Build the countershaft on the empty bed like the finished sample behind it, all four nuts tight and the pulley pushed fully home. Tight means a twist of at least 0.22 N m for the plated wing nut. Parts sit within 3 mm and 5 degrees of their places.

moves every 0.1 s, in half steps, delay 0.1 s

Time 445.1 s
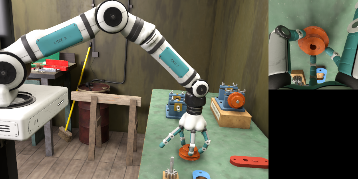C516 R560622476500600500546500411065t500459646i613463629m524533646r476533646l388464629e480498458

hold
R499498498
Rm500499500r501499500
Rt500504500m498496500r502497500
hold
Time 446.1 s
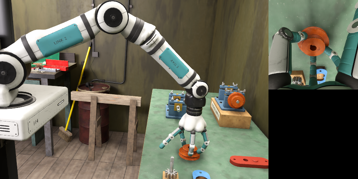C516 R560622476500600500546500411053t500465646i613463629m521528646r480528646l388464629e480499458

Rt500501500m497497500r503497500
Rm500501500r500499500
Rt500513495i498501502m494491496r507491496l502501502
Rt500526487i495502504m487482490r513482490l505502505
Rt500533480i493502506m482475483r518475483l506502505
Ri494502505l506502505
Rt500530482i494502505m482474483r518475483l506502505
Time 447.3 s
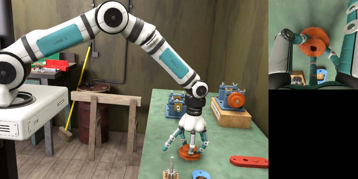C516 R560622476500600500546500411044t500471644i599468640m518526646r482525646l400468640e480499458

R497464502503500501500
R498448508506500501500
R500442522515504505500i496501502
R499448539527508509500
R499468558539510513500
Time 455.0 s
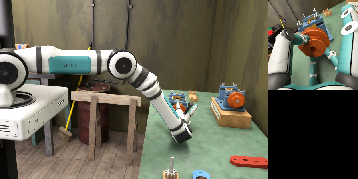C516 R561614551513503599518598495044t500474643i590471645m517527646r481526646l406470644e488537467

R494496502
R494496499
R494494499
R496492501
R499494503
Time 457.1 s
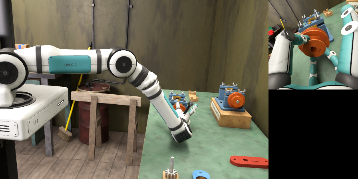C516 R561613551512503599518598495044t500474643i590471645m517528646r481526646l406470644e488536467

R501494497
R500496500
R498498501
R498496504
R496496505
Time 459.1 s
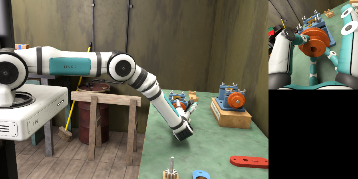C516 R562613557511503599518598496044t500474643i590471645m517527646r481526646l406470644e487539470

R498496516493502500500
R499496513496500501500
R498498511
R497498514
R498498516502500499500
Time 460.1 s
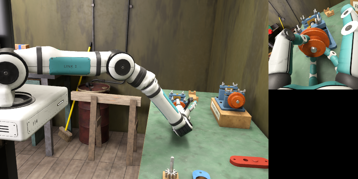C516 R563613561511506599518598492044t500474643i590471645m517528646r481526646l406470644e486539472

R498494523500502500500
R496494524499502498500
R498494525497502499500
R498494525
hold
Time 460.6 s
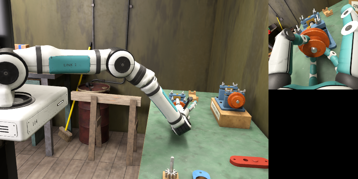C516 R562613561514508599518598490044t500474642i590471645m517528646r481527646l406470644e486537472

R498498501500500500500t500526485
hold
hold
hold
hold
R499496498
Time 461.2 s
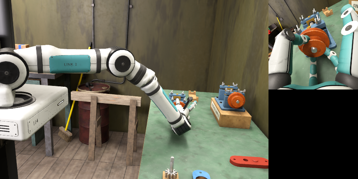C516 R562613561513508599518598490044t500474642i590471645m517528646r481527646l406470644e486536472

R498496497
hold
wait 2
R499498498t500514493m491485493r510486493
R498498501t500500499m500499500r500499500
Rt500499500m501500500r500501500
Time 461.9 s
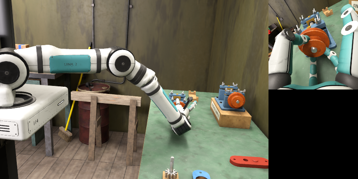C516 R562613561513508599518598490044t500474642i590471645m517528646r481527646l406470644e486536472

Rm501501500r500501500
Rt500500501r500501500
Rt500499500m501501500r500501500
Rt500495501i502499499m503504500r497504500l499500499
Rt500486503i512496493m507507500r494508500l490497493
Rt500482504i513495492m509507500r494508500l489496492
Rt500481504i513496492m505503500r496505500l488495491
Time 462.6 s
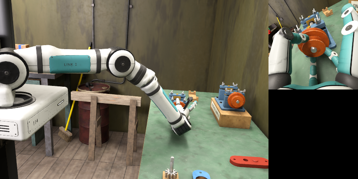C516 R563613561513508599518598490056t500469643i593470644m521533646r478531646l404469642e486536472

Rt500483503i512496491m502500500r499501500l489496492
Rt500493502i510497492l492497493
Rt500504500i507498494m499499500r501499500l494498495
Rt500507500r500499501
Ri502499498
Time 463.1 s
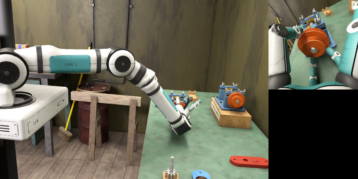C516 R563613561513508599518598490074t500451647i611464631m526535646r475536646l389464631e486536472

Rt500503499m499498500r501498500
Rt500506498i499500501m497496499r503496499l502501502
Ri497501502l503501503
Rt500506499i496501503m497495499r502497499l504501503
Ri497501503l503501503
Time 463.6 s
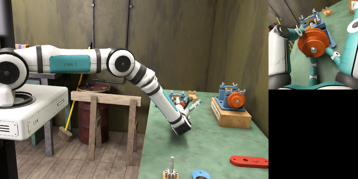C516 R563613561513508599518598490066t500457646i610464631m524534646r477532646l389464631e486536472

Rt500506499i495502504m498497500r501498500l503501503
Ri494502505r501498500l505502504
Rt500506499m499498500l504501503
Rt500504499i494502504m500499500l504501503
R497500495i496501503m500501500r500500501l504501503
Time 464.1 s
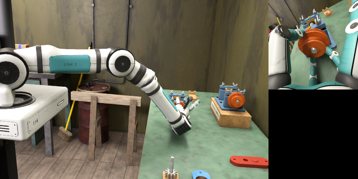C516 R563612561513507599518598490062t500458646i604466637m522530646r478531646l395466636e486536472

R498500489t500502499m501501500r499501500l503501502
R496498479t500501500i501500499l500501500
R493492464i503499497m502502500r498502500l498500498
R494484461496500501500t500497501i511496491m503504501r498503501l489497491
R495476467488500500500
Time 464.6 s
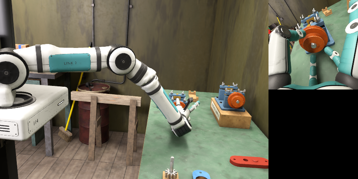C516 R562612555514508599517598489064t500459646i602467637m523532646r476532646l397467637e487534470

R495460477478500503500
R495444482467500505500i504499497
R495430482460498505500l499499499
R494424480453498505500
R496422479451500506500
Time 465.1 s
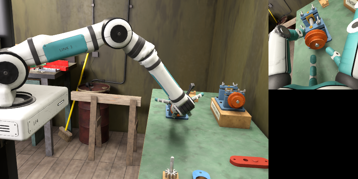C516 R561599549513536593514592463069t500457646i613463629m525535647r475534647l387463629e483511467

R496422479453500505500
R495430482457500504500
R497440485463500505500
R498458489473500503500
R497476492484500501500
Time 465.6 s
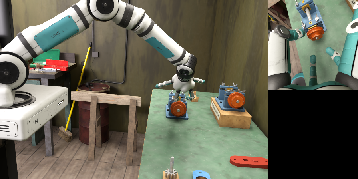C516 R561582544511569572510571430069t500457646i612464630m525535647r475534647l387463629e472489466

R497488495
hold
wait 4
R496498501
hold
hold
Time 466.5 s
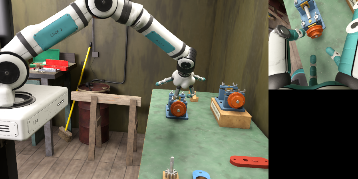C516 R560580544510572568510567427069t500457646i612464630m525535647r475534647l387463629e470487467

R496498498
hold
R497500499
R497504499504500499500
R498520504516498499500
R498540508527498497500
R499558513538500496500
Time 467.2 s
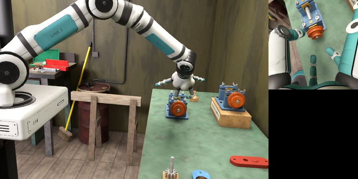C516 R560583545510569572511571431069t500457646i612464630m525535647r475534647l387463629e471489466

R499570517547500495500
R501576516551500493500
R501576516551502493500
R501570516549502494500
R501564516544500495500
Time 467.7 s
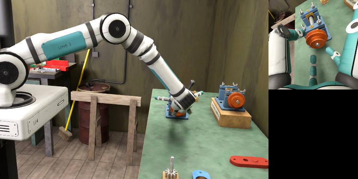C516 R561601550512533594515593465069t500457646i612464630m525535647r475534647l387463629e483510467

R499548517534500494500
R498528518519500497500
R499510524509500499500
R499504532
R501502531
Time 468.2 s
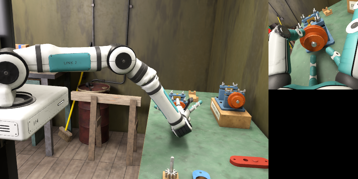C516 R562612556513507599518598491069t500457646i612464630m525535647r475534647l387463629e487534470

R501500521
R499498510t500503500m498497500r502497500
Rt500499500m497496500r503495500
Rt500499500m497496500
Rm497496500r503495500
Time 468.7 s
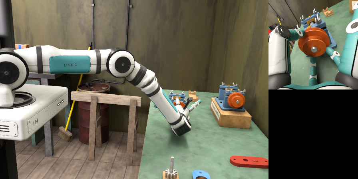C516 R562613561513507599518598491066t500458646i612464630m524533647r476532647l387463629e486537472

Rm497496500r504496500
Rm497496500r504496500
Rm497496500r504496500
Rm497496500r504495500
Rt500506499m496495498r504495498l501500501
Rt500521493i498501502m489486492r511486492l503501503
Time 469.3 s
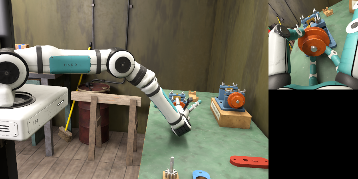C516 R562613560513507599518598491058t500456646i612464630m521528647r480527647l387463629e486537472

Rt500533485i495502504m483477485r517477485l506502505
Rt500532484i493502506m482476484r518476483l507503506
Rt500532484i493502506m482475484r518475483l506502505
Ri495501503l506502505
Rt500522488i497501502r518477484l506502505
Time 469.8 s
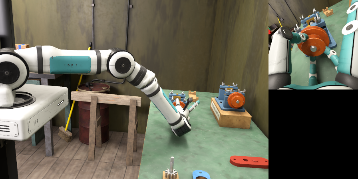C516 R562614561513507599518598491043t500470642i604466637m519524645r482523645l394466635e486537472

Rt500522489i497501502m481476484l506502504
Ri495502503
R497492499501500502500
R498492501502500506500i496501502l504501502
R498492501502500511500i496501502l505502503
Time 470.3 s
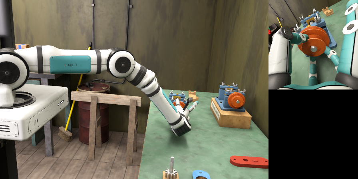C516 R562614561513507599517598491043t500470642i597469641m519524645r482523645l402468641e486537472

R499494503503500515500t500521489i496501502r519476483l505502503
R499494503502500518500i496502502l505501502
R501494504502500518500
R501494504503500515500i497501501m480476483l503501501
hold
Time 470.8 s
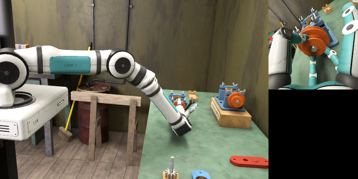C516 R562614561512507599503600492043t500470642i592470644m519524645r482523645l409470644e486538472

R499494506501500504500
hold
hold
Rt500516493m484482489r515482489l501500501
R499492503t500506498m494493497r505493497l501500500
Rt500499500m501500500r500501500l500500499
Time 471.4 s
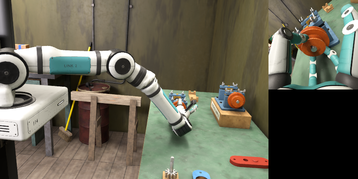C516 R562613561512507599498600493044t500470642i589471645m519525645r482523645l410471645e486538472

R498494501m501500500l499500500
R498494501t500498500m501500500r500501500l499500500
R499494498m501501500r499500500
R498494494t500496501m502502500r498502500
R497494488t500490503i508497496m505507501r495507501l493498496
R494492473t500486504i513496493m507509501r493510501l487496492
R493488459i513496492m506509500r493510500l484495490
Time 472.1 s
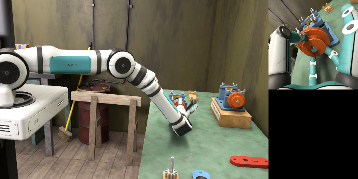C516 R562613560512507599498600493054t500465643i591470644m522529646r479528646l409470644e486537472

R493480459493500500500t500495502i513496491m503505500r496506500l485495490
R495472467485500503500t500500501i511496491m500501500r500501500
R494454473475500502500t500502500i509497493m498498500l494498495
R494440473464500504500t500502500l497499497
R495426470458498506500m499499500r501499500l498499498
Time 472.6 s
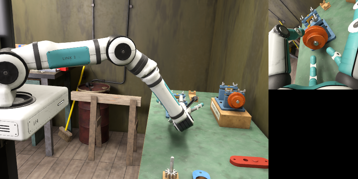C516 R561607551512518598497598482072t500456646i610464631m526536646r474536646l389464631e486522467

R494422466454498506500
R494420466453500505500l497499497
R495422470454500503500l498499498
R495434474462500504500
R497450481469500504500
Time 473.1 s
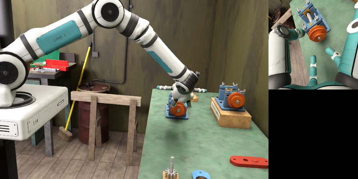C516 R560588542510557582492582444070t500457646i613463629m525535646r475535646l388464630e475493464

R497468488481498503500l499500499
R497482492491498501500
hold
hold
R497496499500500500500
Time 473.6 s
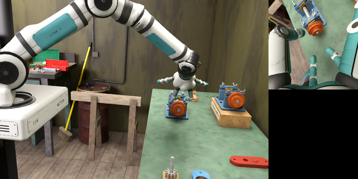C516 R560581538509569572491572431070t500457646i613463629m525535646r475535646l389464630e471487463

hold
hold
hold
hold
hold
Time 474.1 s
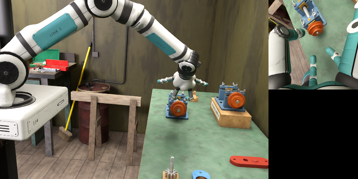C516 R560581539509569572491572431070t500457646i613463629m525535646r475535646l389464631e470487464

hold
hold
hold
hold
hold
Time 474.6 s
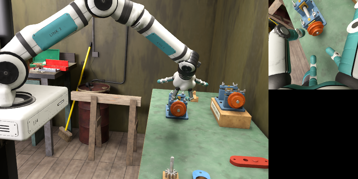C516 R560581539509569572491572431070t500457646i613463629m525535646r475535646l389464631e470487464

done
